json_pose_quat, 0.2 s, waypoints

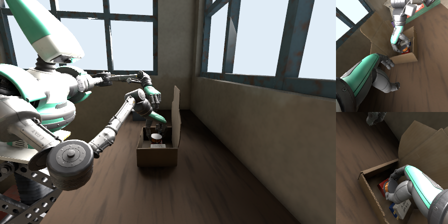R 516 10 53, -1 0 -100, 88 48 -1, 34, tips 15 20 124, 23 67 125, 6 71 126, -10 42 56, -22 41 51. L 496 204 137, 8 -16 -98, -47 87 -18, 52, tips 15 -13 125, 24 -80 125, 6 -80 126, -10 -40 66, -22 -39 60. Base. Camera 509 -704 360, 8 96 -25, 100 -8 2
{"right": {"position": [0.516, 0.010, 0.053], "rotation": [0.005, -0.511, -0.859, 0.005], "gripper": 0.034, "thumb": [0.015, 0.020, 0.124], "index": [0.023, 0.067, 0.125], "middle": [0.006, 0.071, 0.126], "ring": [-0.010, 0.042, 0.056], "little": [-0.022, 0.041, 0.051]}, "left": {"position": [0.496, 0.204, 0.137], "rotation": [0.018, -0.243, 0.966, -0.088], "gripper": 0.052, "thumb": [0.015, -0.013, 0.125], "index": [0.024, -0.080, 0.125], "middle": [0.006, -0.080, 0.126], "ring": [-0.010, -0.040, 0.066], "little": [-0.022, -0.039, 0.060]}, "base": [0.000, 0.000, 0.000]}

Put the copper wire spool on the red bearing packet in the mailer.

{"right": {"position": [0.516, 0.010, 0.046], "rotation": [0.004, -0.511, -0.859, 0.004], "gripper": 0.019, "thumb": [0.015, 0.032, 0.122], "index": [0.023, 0.063, 0.124], "middle": [0.006, 0.062, 0.122], "ring": [-0.010, 0.042, 0.057], "little": [-0.021, 0.041, 0.051]}, "left": {"position": [0.496, 0.204, 0.136], "thumb": [0.015, -0.012, 0.125], "middle": [0.006, -0.081, 0.126], "little": [-0.021, -0.039, 0.059]}}
